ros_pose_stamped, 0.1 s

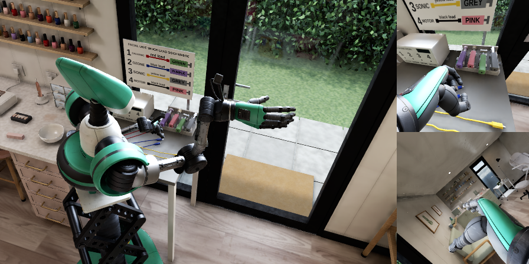R 486 -395 705, 100 0 -5, 1 -98 22, 96, tips 15 -12 123, 21 106 124, 4 106 125, -13 107 122, -28 104 102. L 390 273 93, 49 -15 -86, -25 -97 2, 12, tips 17 -27 106, 18 -66 107, 6 -43 74, -10 -40 66, -21 -39 60. Base. Camera -165 -1000 1294, 40 65 -65, 88 -48 6
right_pose: {position: {x: 0.4862, y: -0.3955, z: 0.7054}, orientation: {x: 0.720, y: 0.080, z: 0.685, w: 0.076}}
right_gripper: {position: 0.0960}
right_thumb: {thumb_x: 0.0149, thumb_y: -0.0120, thumb_z: 0.1231}
right_index: {index_x: 0.0211, index_y: 0.1056, index_z: 0.1242}
right_middle: {middle_x: 0.0039, middle_y: 0.1063, middle_z: 0.1253}
right_ring: {ring_x: -0.0125, ring_y: 0.1067, ring_z: 0.1216}
right_little: {little_x: -0.0281, little_y: 0.1044, little_z: 0.1022}
left_pose: {position: {x: 0.3900, y: 0.2728, z: 0.0928}, orientation: {x: 0.956, y: -0.117, z: 0.264, w: 0.045}}
left_gripper: {position: 0.0121}
left_thumb: {thumb_x: 0.0172, thumb_y: -0.0275, thumb_z: 0.1062}
left_index: {index_x: 0.0178, index_y: -0.0658, index_z: 0.1073}
left_middle: {middle_x: 0.0062, middle_y: -0.0435, middle_z: 0.0741}
left_ring: {ring_x: -0.0097, ring_y: -0.0404, ring_z: 0.0658}
left_little: {little_x: -0.0214, little_y: -0.0393, little_z: 0.0600}
base: {forward: 0.0000, left: 0.0000, turn_left: 0.000}

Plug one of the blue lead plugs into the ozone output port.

right_pose: {position: {x: 0.4866, y: -0.3954, z: 0.7053}, orientation: {x: 0.720, y: 0.080, z: 0.685, w: 0.076}}
left_pose: {position: {x: 0.3648, y: 0.2824, z: 0.0627}, orientation: {x: 0.975, y: -0.069, z: 0.212, w: 0.018}}
left_gripper: {position: 0.0124}
left_thumb: {thumb_x: 0.0179, thumb_y: -0.0266, thumb_z: 0.1059}
left_index: {index_x: 0.0177, index_y: -0.0659, index_z: 0.1074}
left_middle: {middle_x: 0.0062, middle_y: -0.0434, middle_z: 0.0742}
left_ring: {ring_x: -0.0097, ring_y: -0.0400, ring_z: 0.0654}
left_little: {little_x: -0.0213, little_y: -0.0394, little_z: 0.0600}
base: {forward: 0.0001, left: -0.0001, turn_left: 0.000}
